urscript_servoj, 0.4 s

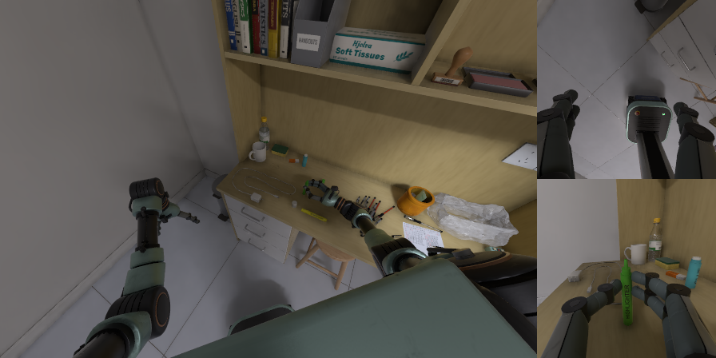R joints 13 26 40 137 -63 -38, 587 -356 835, 82 57 -1, 57 -82 3, 11, tips 0 -14 145, 12 14 146, -12 14 147. L joints 24 0 81 0 -105 90, 544 237 842, 0 0 -100, 0 -100 0, 126, tips 0 75 145, 12 -74 147, -12 -74 147. Torso joints 754. Camera 128 -23 1512, 62 -18 -76, -28 -96 0
servoj([0.2316, 0.4473, 0.6923, 2.3970, -1.0984, -0.6558]) # right
rq_move(234) # right
set_thumb([0.000, -0.014, 0.145]) # right
set_index([0.012, 0.014, 0.146]) # right
set_middle([-0.012, 0.014, 0.147]) # right
servoj([0.4255, -0.0016, 1.4121, -0.0027, -1.8369, 1.5703]) # left
rq_move(0) # left
set_thumb([0.000, 0.075, 0.145]) # left
set_index([0.012, -0.074, 0.147]) # left
set_middle([-0.012, -0.074, 0.147]) # left
set_torso([0.754])

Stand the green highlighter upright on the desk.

servoj([0.2306, 0.4479, 0.6949, 2.3959, -1.0968, -0.6540]) # right
rq_move(229) # right
set_thumb([0.000, -0.016, 0.145]) # right
set_index([0.012, 0.015, 0.146]) # right
set_middle([-0.012, 0.016, 0.147]) # right
